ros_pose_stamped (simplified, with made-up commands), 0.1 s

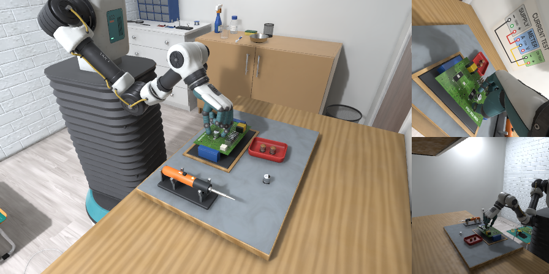R 582 -230 73, 1 -26 -97, 100 5 0, 17, tips 15 25 124, 16 69 125, 7 44 74, -9 41 66, -22 39 59. Base. Camera 788 -792 475, -32 75 -58, 92 38 -1
pose: {position: {x: 0.5817, y: -0.2296, z: 0.0735}, orientation: {x: 0.685, y: 0.717, z: -0.090, w: 0.094}}
gripper: {position: 0.0166}
thumb: {thumb_x: 0.0154, thumb_y: 0.0248, thumb_z: 0.1241}
index: {index_x: 0.0155, index_y: 0.0687, index_z: 0.1254}
middle: {middle_x: 0.0067, middle_y: 0.0441, middle_z: 0.0738}
ring: {ring_x: -0.0095, ring_y: 0.0408, ring_z: 0.0656}
little: {little_x: -0.0216, little_y: 0.0392, little_z: 0.0589}
base: {forward: 0.0000, left: 0.0000, turn_left: 0.000}

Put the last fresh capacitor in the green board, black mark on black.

pose: {position: {x: 0.5812, y: -0.2288, z: 0.0786}, orientation: {x: 0.685, y: 0.717, z: -0.090, w: 0.094}}
gripper: {position: 0.0173}
thumb: {thumb_x: 0.0153, thumb_y: 0.0247, thumb_z: 0.1240}
middle: {middle_x: 0.0067, middle_y: 0.0441, middle_z: 0.0740}
ring: {ring_x: -0.0095, ring_y: 0.0408, ring_z: 0.0657}
little: {little_x: -0.0206, little_y: 0.0392, little_z: 0.0599}
base: {forward: 0.0001, left: 0.0000, turn_left: 0.000}
